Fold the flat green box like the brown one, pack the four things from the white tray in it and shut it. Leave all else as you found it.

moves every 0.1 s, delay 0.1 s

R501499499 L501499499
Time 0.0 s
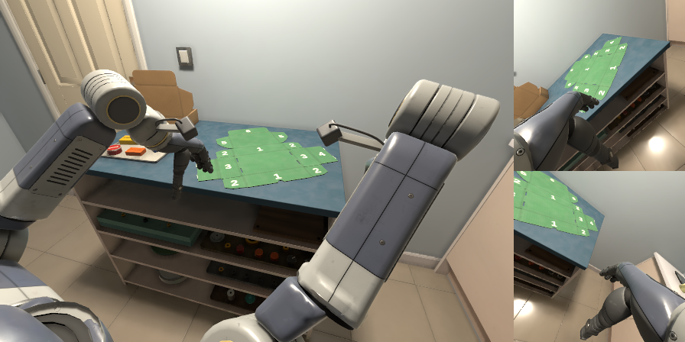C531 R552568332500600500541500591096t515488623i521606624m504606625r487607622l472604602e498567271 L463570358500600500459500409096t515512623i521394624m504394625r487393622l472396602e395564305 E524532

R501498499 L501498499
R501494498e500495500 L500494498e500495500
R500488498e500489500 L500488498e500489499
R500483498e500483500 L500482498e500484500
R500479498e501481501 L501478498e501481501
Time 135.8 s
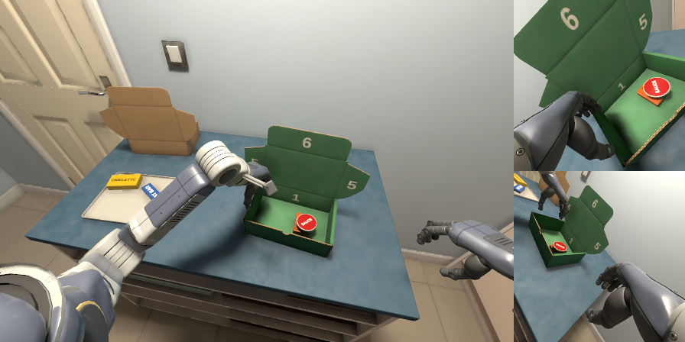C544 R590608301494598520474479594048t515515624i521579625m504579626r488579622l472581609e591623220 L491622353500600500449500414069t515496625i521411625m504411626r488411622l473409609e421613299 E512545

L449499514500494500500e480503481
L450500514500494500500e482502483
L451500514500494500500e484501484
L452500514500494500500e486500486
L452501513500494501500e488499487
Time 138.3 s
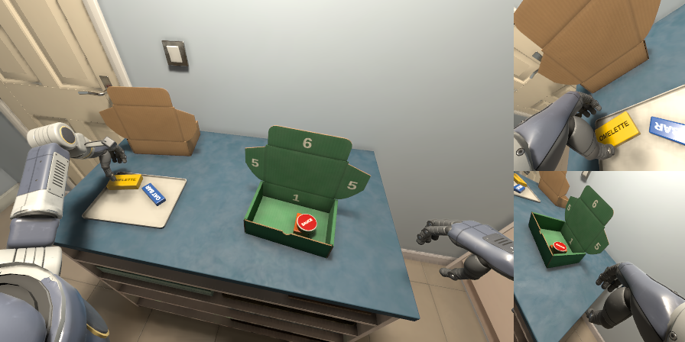C544 R590608301494598520474479594048t515515624i521579625m504579626r488579622l472581609e591623220 L381629387500600500506500400069t515496625i521411625m504411626r488411622l473409609e397600288 E512545

hold
L501499498
hold
hold
L501499499
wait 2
L502516498500501500500t500498500i500501500m500501500r500502500l500501500
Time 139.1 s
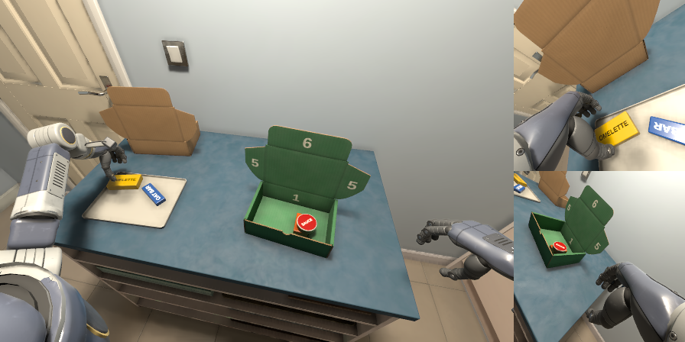C544 R590608301494598520474479594048t515515624i521579625m504579626r488579622l472581609e591623220 L381629387500600500506500400069t515496625i521411625m504411626r488411622l473409609e397600288 E512545

L503531498500503500500t500493500i500503500m500502500
L502531498t500499500i500501500m500501500
L501521498t500494500i500504500m500502500
L500511494t500502500i499500500m500501500
L501504490i500499500
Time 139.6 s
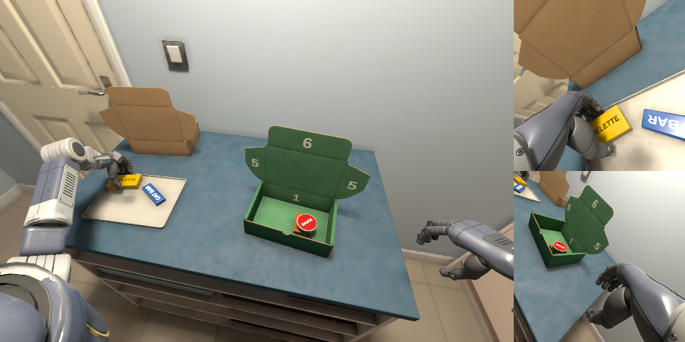C544 R590608301494598520474479594048t515515624i521579625m504579626r488579622l472581609e591623220 L382642386500600499503499400062t515491625i521415625m504413626r488412622l473410609e400606286 E512545

L501499490
L501499491
L500500494
L500501498
L500504501
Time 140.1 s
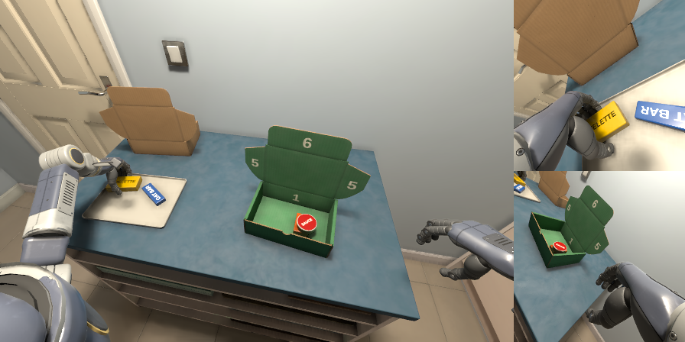C544 R590608301494598520474479594048t515515624i521579625m504579626r488579622l472581609e591623220 L382643382500600500503500400065t515493625i521413625m504413626r488412622l473410609e400608283 E512545

L500507502
hold
hold
hold
hold
hold
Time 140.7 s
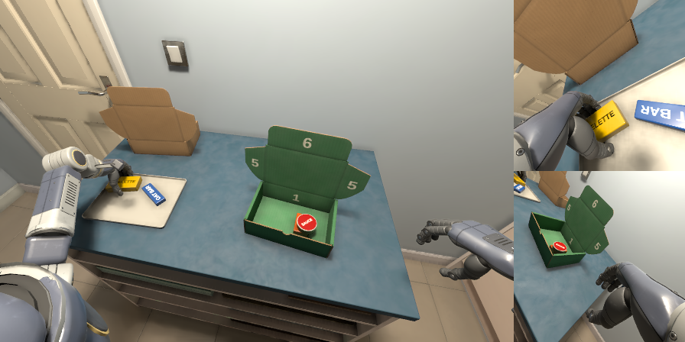C544 R590608301494598520474479594048t515515624i521579625m504579626r488579622l472581609e591623220 L382645383500600500503500400065t515493625i521413625m504413626r488412622l473410609e400608284 E512545

Lt500496500i500505500m500505500r500504500l500507501
hold
Lt500496500i500505500m500505500r500504500
Lt500496500i500505500m500505500r500505500l499504500
Lt500496500i500505500m500505500r500505500
Lt500496500i500505500m500506500r500505500l500503500
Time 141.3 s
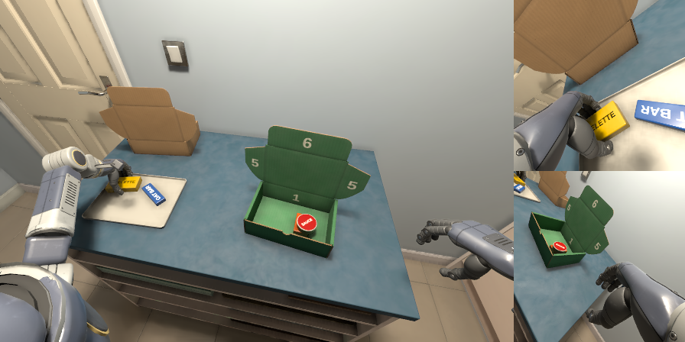C544 R590608301494598520474479594048t515515624i521579625m504579626r488579622l472581609e591623220 L382645383500600500503500400053t515489625i521420626m504420626r488419622l473419610e400608284 E512545

Lt500497500i500501500m500501500r500506500l500505500
Lt501488499i500505499m500502499
Lt501480497i500509499m500504498r500503499
Lt501477496i500510498m500505498r500503499
Lt500477496i499512499m500507499l500502500
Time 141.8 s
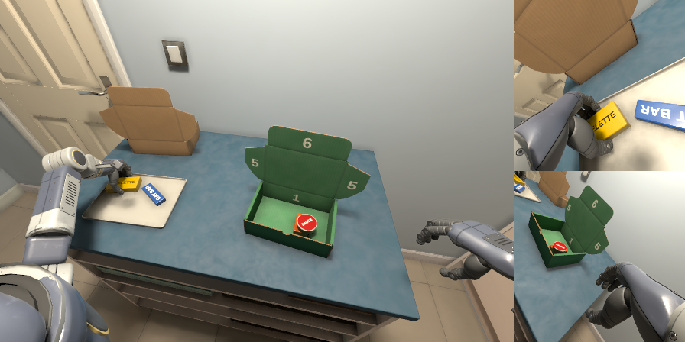C544 R590608301494598520474479594048t515515624i521579625m504579626r488579622l472581609e591623220 L382645383500600500503500400050t516487625i521422625m504422625r488423622l472424610e401608284 E512545

Li499513498l500500499
Lm500508499
Li500513498l501501500
L501500499500501501500t499477496l500503500
hold
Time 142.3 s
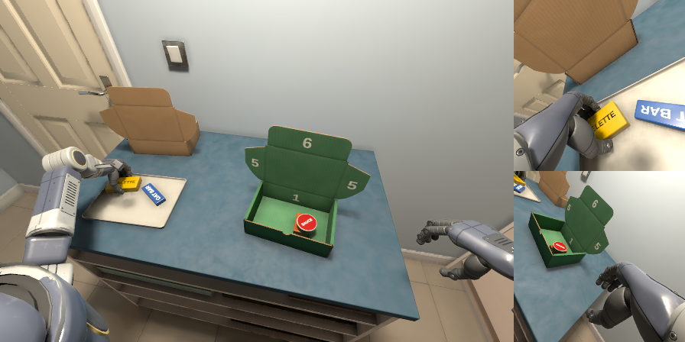C544 R590608301494598520474479594048t515515624i521579625m504579626r488579622l472581609e591623220 L382645383499600500502500400049t516487625i521422625m504422625r488423622l472425609e400608284 E512545

hold
L500499499
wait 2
L500488499
L500476499t498477496
L500466499e490488502
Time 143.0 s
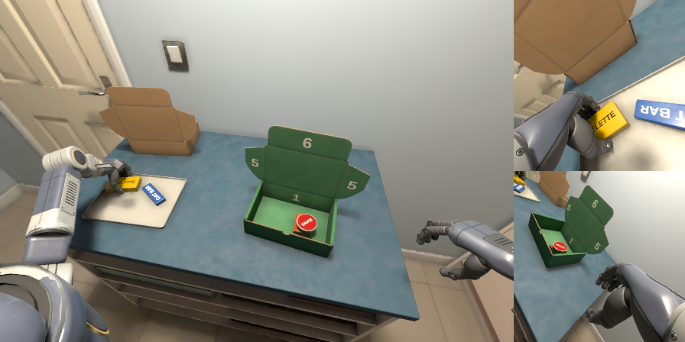C544 R590608301494598520474479594048t515515624i521579625m504579626r488579622l472581609e591623220 L382642383499600500502500400049t516487625i521422625m504423625r488423622l472425609e400606284 E512545

L502464498
L506472497500502500500
L510484496500504499500
L517491495500507500500
L523492493500510500500
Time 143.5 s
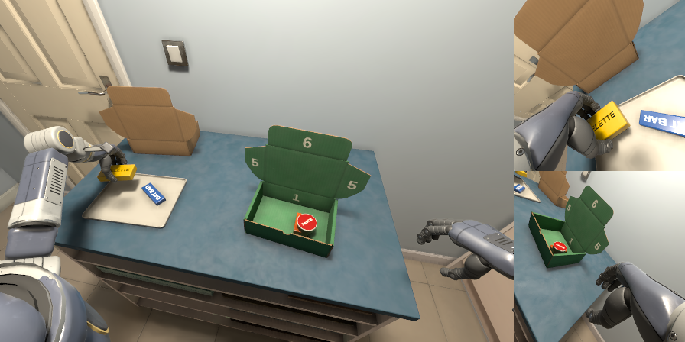C544 R590608301494598520474479594048t515515624i521579625m504579626r488579622l472581609e592623220 L386628382499600500496500400049t516487625i521422625m504423625r488423622l472425609e397603284 E512545

L530492490500513500500
L534492489500515500500t497477495l501502500
L539493488500517500500e502504497
L542494487500518499500e502503498
L542495487500519499500
